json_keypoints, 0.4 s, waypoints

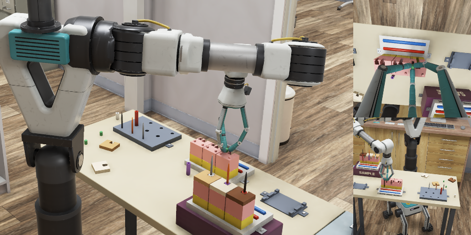R 359 -413 99, -5 4 -100, -86 -52 2, 8, tips 0 -8 199, 9 6 199, -9 7 199. Base. Camera -1150 -524 902, 89 16 -42, 19 -98 3
{"arm": {"points": [365.0, -417.3, 218.8, 370.8, -405.8, 98.7, 347.2, -420.1, 99.4], "thumb": [0.0, -7.9, 199.0], "index": [9.4, 6.4, 199.3], "middle": [-9.3, 6.7, 199.3]}, "base": [0.0, 0.0, 0.000]}

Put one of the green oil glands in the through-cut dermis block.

{"arm": {"points": [365.5, -417.6, 219.5, 373.0, -405.2, 99.3, 346.4, -421.3, 100.0], "thumb": [0.0, -8.9, 199.0], "index": [10.5, 7.5, 199.3], "middle": [-10.4, 7.8, 199.4]}, "base": [0.0, 0.1, 0.000]}
